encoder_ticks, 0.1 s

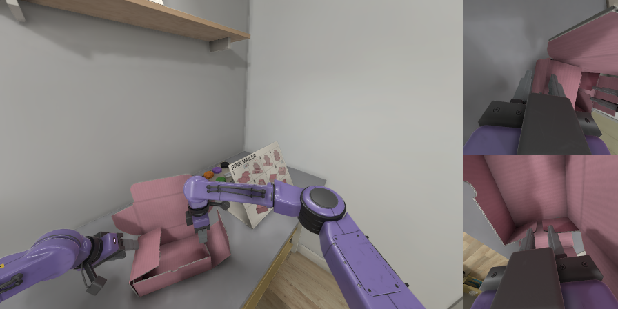R joints 102 19 80 81 -46 -104 2, 538 -36 884, 0 0 -100, 100 2 0, 29. L joints 124 64 52 117 -78 -49 76, 549 205 891, 49 -34 -80, 5 -91 42, 37. Torso joints 640. Base. Camera 137 -27 1389, 87 -26 -42, -29 -96 0
3206,2263,2963,2967,1530,864,2072,29,3464,2773,2636,3379,1158,1490,2908,37,640,0,0,2048

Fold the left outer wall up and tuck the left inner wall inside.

3203,2263,2962,2966,1527,866,2070,29,3464,2760,2636,3376,1155,1488,2919,37,639,0,0,2048
